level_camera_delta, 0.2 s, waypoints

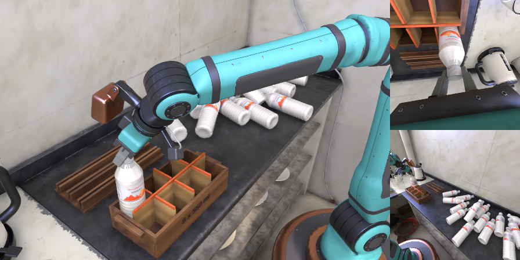R -154 448 571, -51 83 22, -41 0 -91, 31. Camera 676, 0 55 83, 100 -1 0

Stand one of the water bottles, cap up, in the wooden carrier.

R501502500500500500490
